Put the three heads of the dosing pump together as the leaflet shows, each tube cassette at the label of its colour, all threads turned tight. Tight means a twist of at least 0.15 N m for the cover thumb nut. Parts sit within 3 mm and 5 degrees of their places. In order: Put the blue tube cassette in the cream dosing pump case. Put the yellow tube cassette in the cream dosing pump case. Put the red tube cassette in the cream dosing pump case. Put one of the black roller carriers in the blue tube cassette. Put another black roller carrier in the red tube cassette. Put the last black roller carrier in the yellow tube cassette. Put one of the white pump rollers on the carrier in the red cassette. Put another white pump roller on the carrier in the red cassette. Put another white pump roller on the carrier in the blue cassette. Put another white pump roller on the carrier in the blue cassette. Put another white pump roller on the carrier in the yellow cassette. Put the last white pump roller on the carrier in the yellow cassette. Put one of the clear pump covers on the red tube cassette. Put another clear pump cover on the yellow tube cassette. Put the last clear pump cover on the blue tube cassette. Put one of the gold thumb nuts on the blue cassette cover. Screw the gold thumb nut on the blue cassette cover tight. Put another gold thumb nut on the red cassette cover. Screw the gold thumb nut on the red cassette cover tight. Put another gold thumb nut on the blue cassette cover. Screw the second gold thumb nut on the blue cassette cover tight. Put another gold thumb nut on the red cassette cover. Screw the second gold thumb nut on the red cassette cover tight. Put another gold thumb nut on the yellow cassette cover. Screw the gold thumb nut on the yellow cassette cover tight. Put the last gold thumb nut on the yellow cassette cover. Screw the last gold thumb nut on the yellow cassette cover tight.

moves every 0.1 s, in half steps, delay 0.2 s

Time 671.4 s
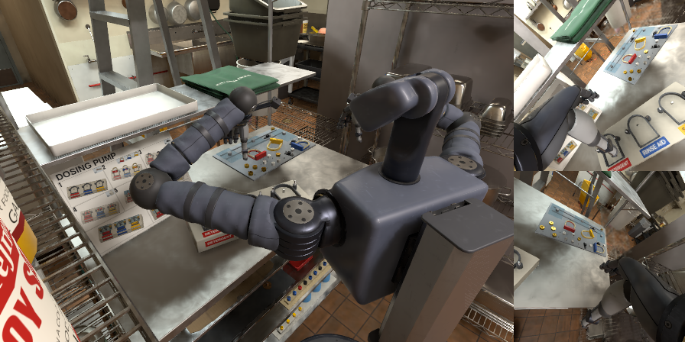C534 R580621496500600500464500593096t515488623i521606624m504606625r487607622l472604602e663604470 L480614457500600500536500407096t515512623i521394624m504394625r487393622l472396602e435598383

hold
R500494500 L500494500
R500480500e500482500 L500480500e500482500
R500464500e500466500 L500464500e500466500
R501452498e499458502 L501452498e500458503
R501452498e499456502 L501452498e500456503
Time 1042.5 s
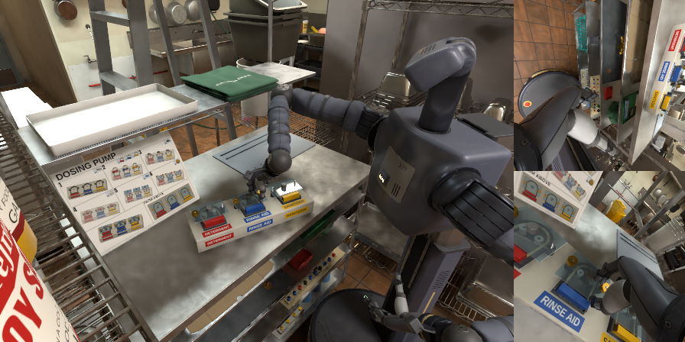C534 R498664462499600500447499585034t516525624i524569626m508578627r490541566l479539560e522593518 L579677371496505600551414506096t515512623i521394624m504394625r487393622l472396602e674651340

R446500512e504496507
R424502464e472498458
R458500439e464500445
R509498443t509508500m500501500e472500454
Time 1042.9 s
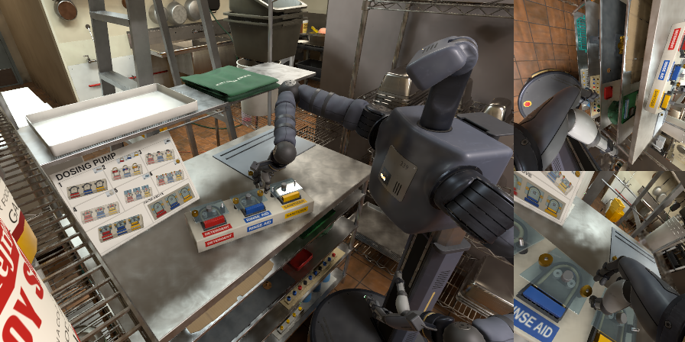C534 R496665469500600500447500585033t508521624i524569626m506568625r490541566l479539560e523593520 L580677372496505600551414507096t515512623i521394624m504394625r487393622l472396602e674651340

R560500487t502503500e496502493
R576498536t500501500e522502540
R546502563m498493499e537502560
R497502560m499493499e534500552
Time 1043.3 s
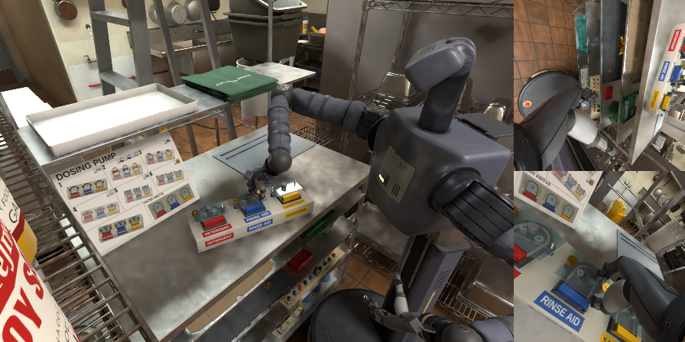C534 R500664463499600500446499584034t515525625i526574626m507574626r490541566l479539560e522593518 L579677371496505600551414506096t515512623i521394624m504394625r487393622l472396602e674651340

R446498515m500498500e504498507
R424500464e472496458
R459500436t504501500m500501500e462496439
R507498442501498502500t511508500
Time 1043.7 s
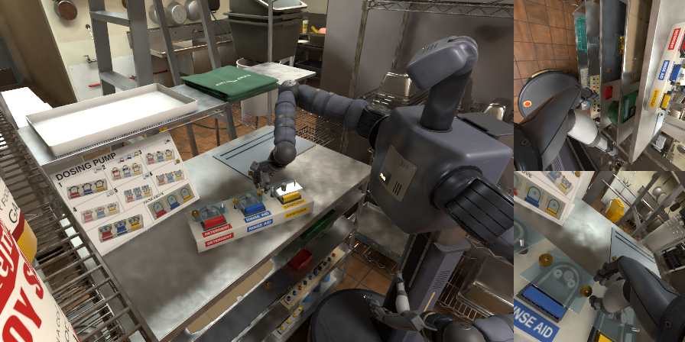C534 R494665468500600500447500585035t506518624i524569626m506568625r490541566l479539560e523593520 L580677372496505600551414507096t515512623i521394624m504394625r487393622l472396602e674651340

R559500492500484500500t503503500
R574500544498470501500t500501500
R537502569499462498500t499500500
R482500555499462498500m499495499
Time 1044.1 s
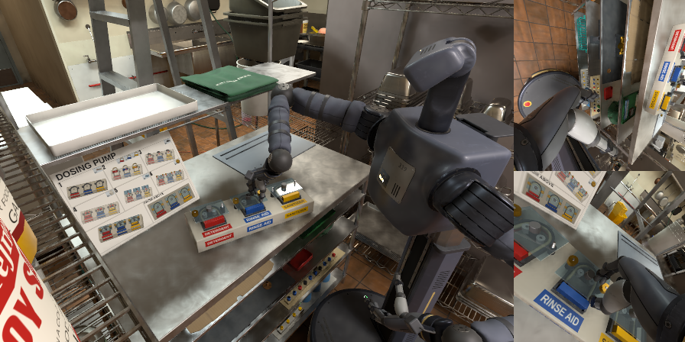C534 R498664462499600500440499580032t516525625i524569626m507576627r490541566l479539560e524592521 L579677371496505600551414506096t515512623i521394624m504394625r487393622l472396602e674651340

R445498494500462500500m500499500e515490517
R442500440502460499500t500499500e476486468
R487500428501460502500e476492468
R536498455499462503500t510506500e499498498
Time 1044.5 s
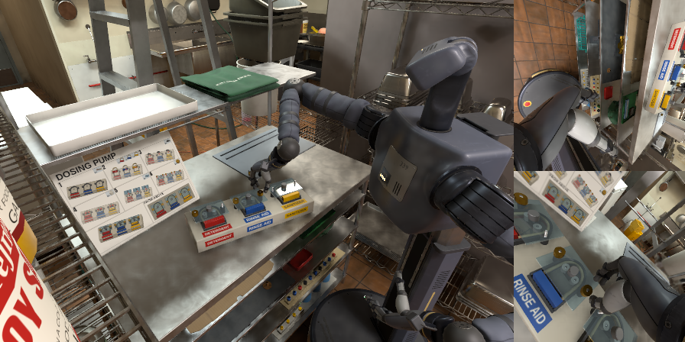C534 R495665468501600500419501559030t506523624i524569626m506569625r490541566l479539560e528591526 L580677372496505600551414507096t515512623i521394624m504394625r487393622l472396602e674651340

R556500515498460501500t502502500e547506558
R542500561497458499500i502490499e596516598
R497502560499460498500e594516588
R459502532499464498500e555508548
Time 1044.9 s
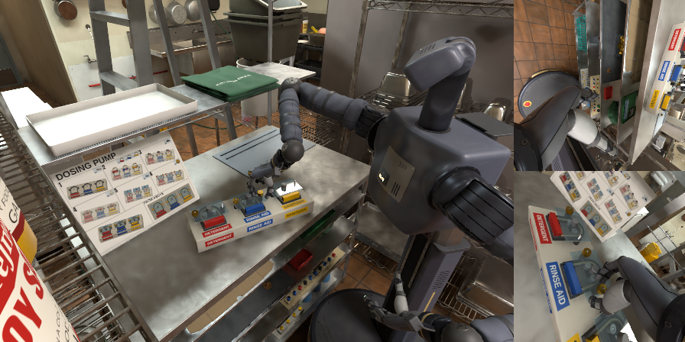C534 R500664467500600500404499529032t515524625i525572626m506570626r490541566l479539560e537592536 L579677371496505600551414506096t515512623i521394624m504394625r487393622l472396602e674651340

R470500493500478500500
R505498462i500501500
R516486465
R513472483497500502500
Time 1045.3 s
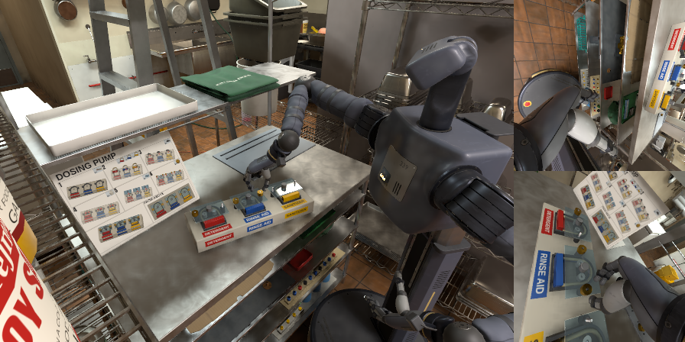C534 R496665467500600500401500512029t515524625i524568626m506569626r490541566l479539560e541593539 L579677371496505600551414507096t515512623i521394624m504394625r487393622l472396602e674651340

R530478479483500503500
R546490467473500502500
R533498473479500501500
R512500488
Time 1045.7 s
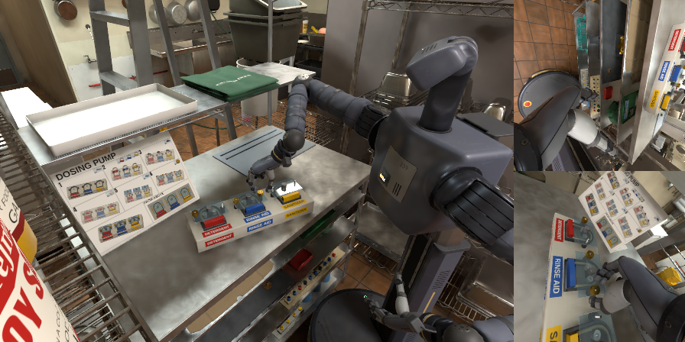C534 R502660461498599490401500512029t515525625i524569626m506569626r490541566l479539560e543593541 L579677371496505600551414506096t515512623i521394624m504394625r487393622l472396602e674651340

hold
hold
Rm498509500r500496501
Rm498511501r500500507
